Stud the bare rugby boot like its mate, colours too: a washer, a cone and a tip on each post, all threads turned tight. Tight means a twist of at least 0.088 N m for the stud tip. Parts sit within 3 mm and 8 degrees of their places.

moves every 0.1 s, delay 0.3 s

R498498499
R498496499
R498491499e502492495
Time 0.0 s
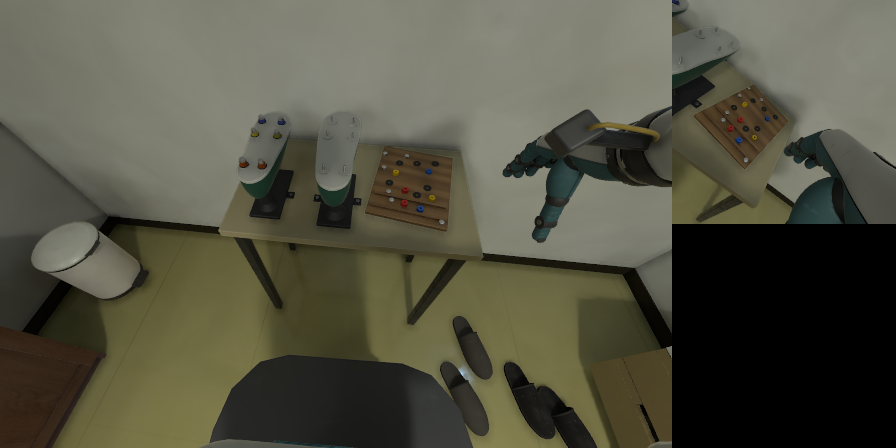C555 R566575316500600500507500600096t515488623i521606624m504606625r487607622l472604602e613581264 E504550

R499484499e502485493
R499477499501500500500e501478492
R498473498e499478496
R498472499e499477498
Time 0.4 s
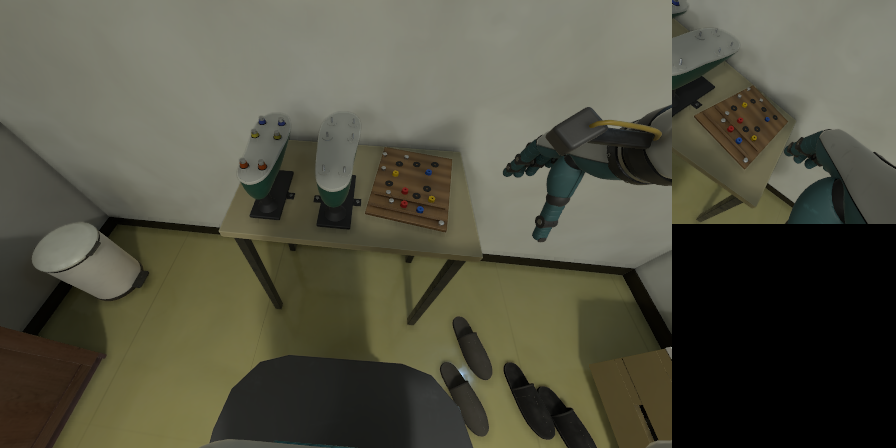C555 R566575317500600500507500600096t515488623i521606624m504606625r487607622l472604602e612583265 E504550

R499473500e499476496
R499474500e501475493
R498475499e501476493
R498474499e501475494
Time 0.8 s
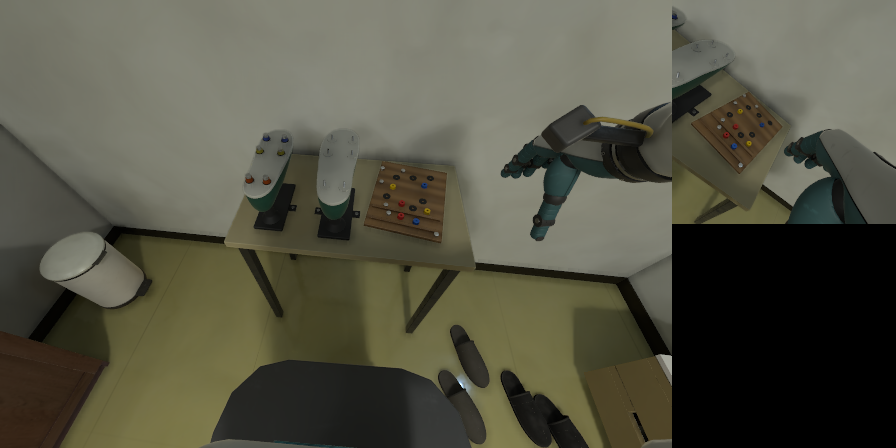C553 R567574321499600501507499600096t515488623i521606624m504606625r487607622l472604602e611584269 E504550

R498475500e501476494
R499474500e501475494
R498475500e501475494
R498475500e501475494
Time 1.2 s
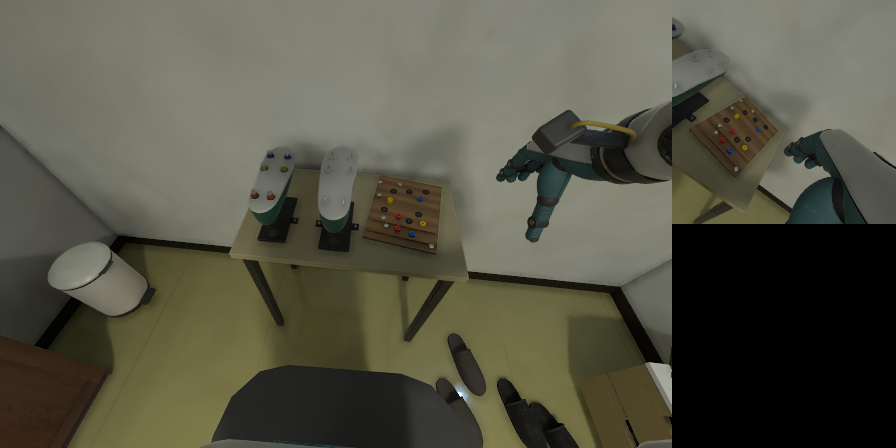C552 R567575323499600501507499600096t515488623i521606624m504606625r487607622l472604602e610584270 E504550

R498476500e501476494
R498476500e502476495
R498477500e502476494
R498480500e504477491
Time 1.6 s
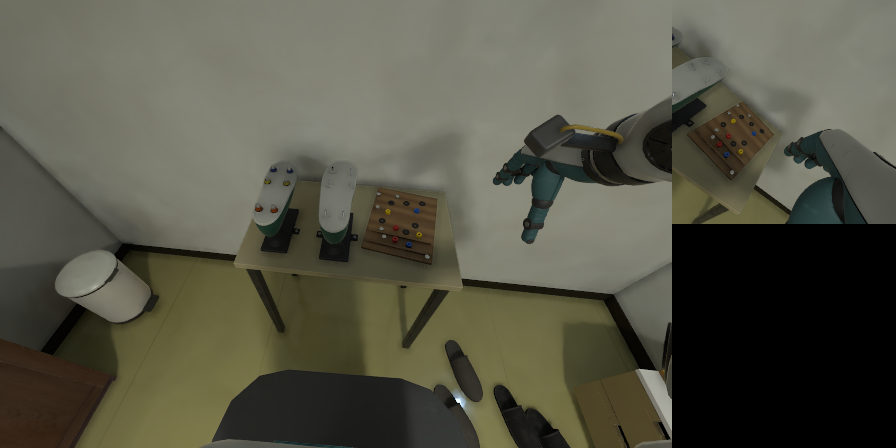C551 R567576325500600501507500600096t515488623i521606624m504606625r487607622l472604602e610586272 E504550

R498485500e505482491
hold
hold
hold
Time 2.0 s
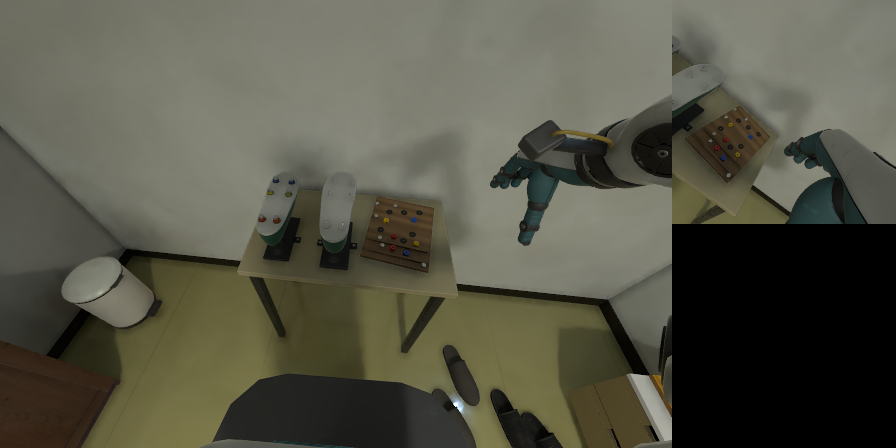C550 R567578326500600501507499600096t515488623i521606624m504606625r487607622l472604602e610587271 E504550

R499497500
hold
hold
E492503
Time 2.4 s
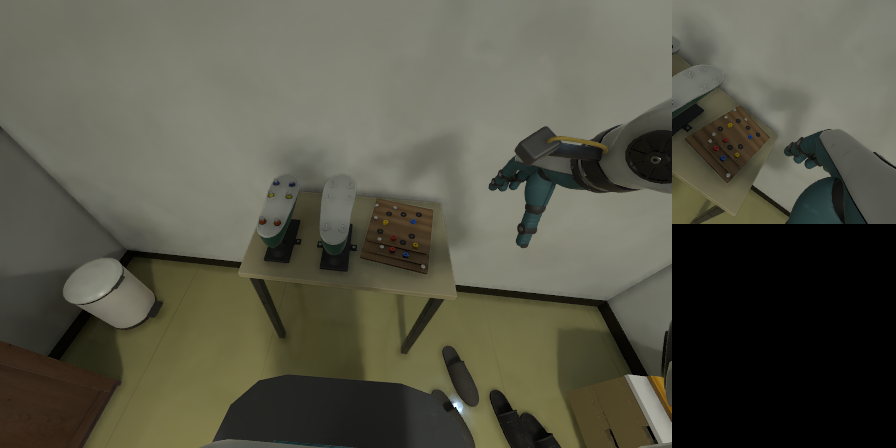C550 R567578326500600501507500600096t515488623i521606624m504606625r487607622l472604602e610586271 E504550

E468510
E434520
E404530
E388535
E391534
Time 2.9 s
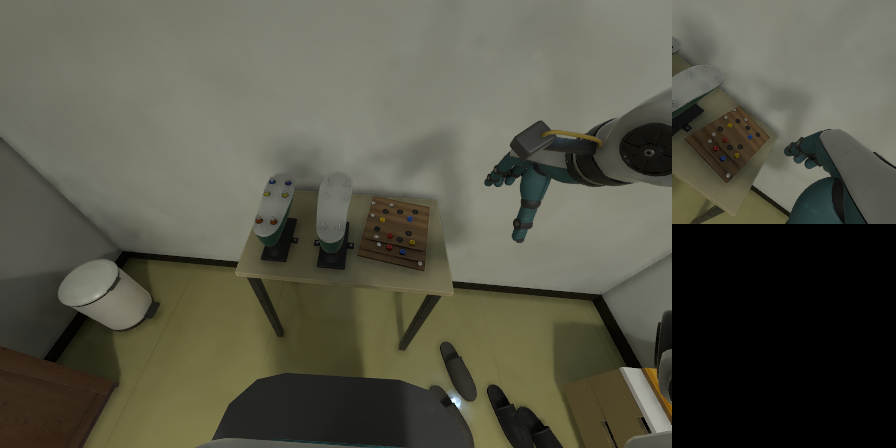C552 R557577334500600500496500600096t515488623i521606624m504606625r487607622l472604602e605585283 E498552

E413527
hold
hold
hold
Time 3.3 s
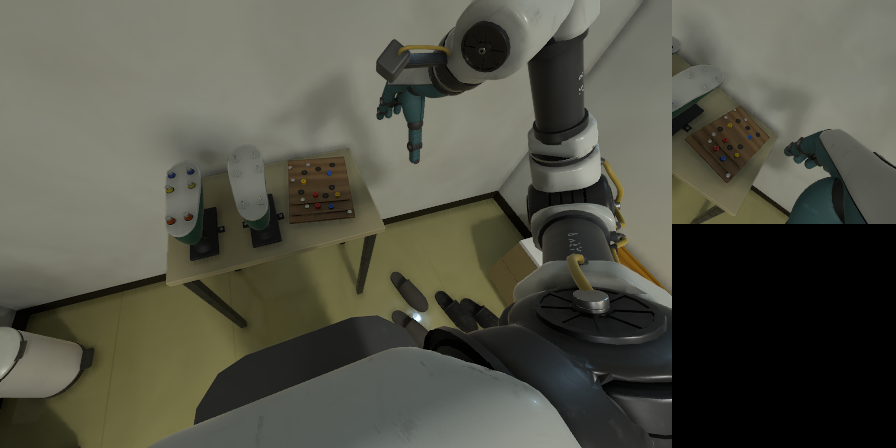C560 R512575350499600500457500590096t515488623i521606624m504606625r487607622l472604602e577584323 E474559

hold
hold
hold
hold
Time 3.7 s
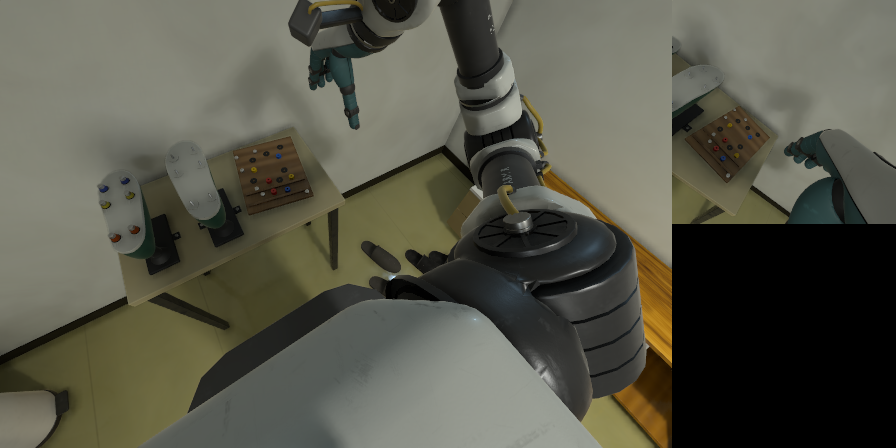C562 R497575351499600500445500584096t515488623i521606624m504606625r487607622l472604602e565583333 E467561

B500499501
B501497507
B504492518
B506486531
B508481542
B511477551
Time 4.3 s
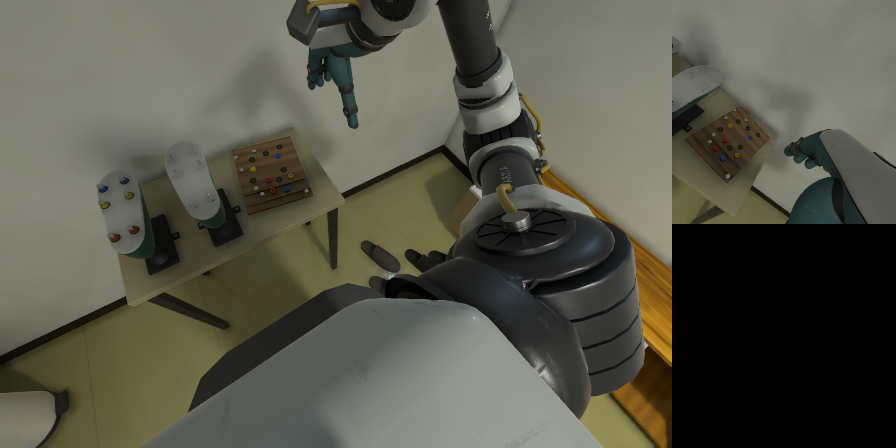C562 R497574352499600500445499584096t515488623i521606624m504606625r487607622l472604602e565583334 E467561

B513473559
B514470568
B515468573
B517466577
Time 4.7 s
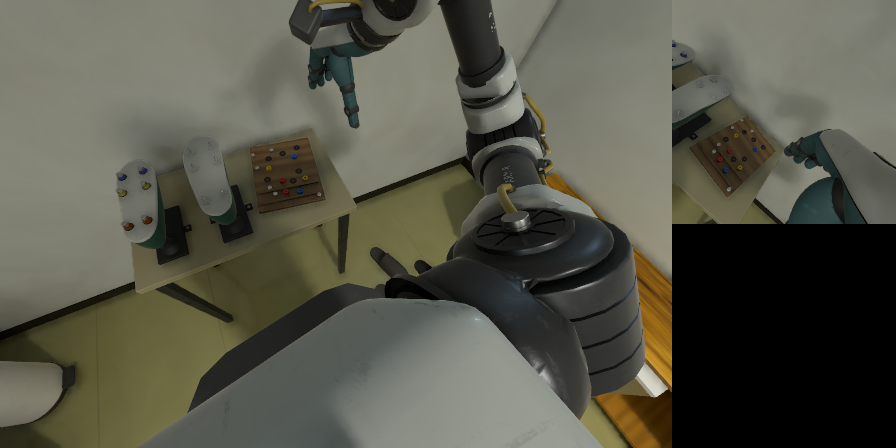C562 R498575352499600500445499584096t515488623i521606624m504606625r487607622l472604602e565583334 E467561

B518465580
B518466580
B517466579
B516467575
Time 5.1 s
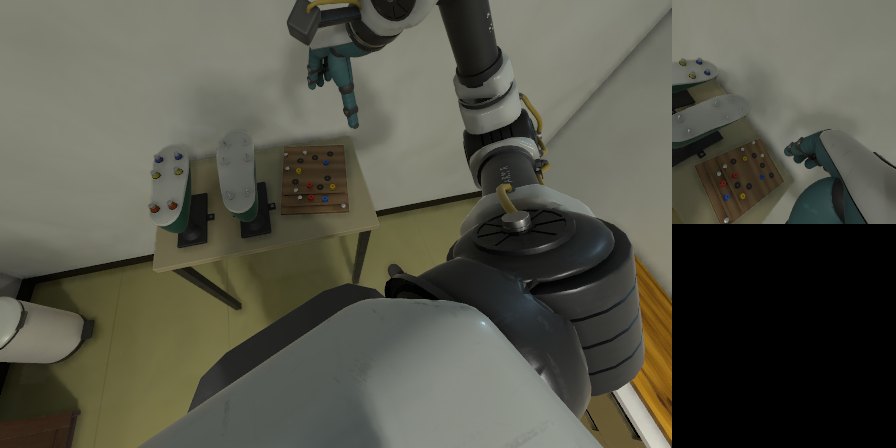C562 R497575352499600500445499584096t515488623i521606624m504606625r487607622l472604602e564583334 E467561

B515469570
B514472564
B512475556
B509479546
